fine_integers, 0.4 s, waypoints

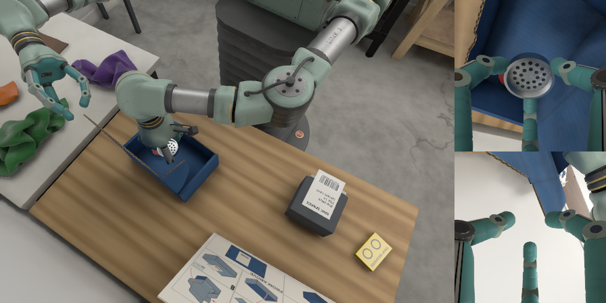R 660 -173 277, 28 90 -32, -41 42 81, 40, tips 0 -28 146, 24 14 146, -24 14 146. L 567 -25 102, -1 0 -100, 53 85 0, 53, tips 0 33 146, 30 -18 146, -30 -17 146. Base. Camera 711 298 731, -33 -26 -90, -60 80 -1
66043,-17267,27678,-2617,22102,14542,3963,0,-2779,14612,2393,1378,14622,-2441,1379,14628,56657,-2502,10231,-8575,-30109,4,5258,0,3341,14628,3037,-1788,14618,-2955,-1726,14591,0,0,0

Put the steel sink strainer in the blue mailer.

66005,-17280,27703,-2628,22111,14526,4018,0,-2799,14618,2418,1402,14632,-2462,1408,14598,59629,-3969,4423,-8655,-30186,-5,3796,0,2400,14364,1827,-1008,14220,-1794,-1066,14217,8,16,4
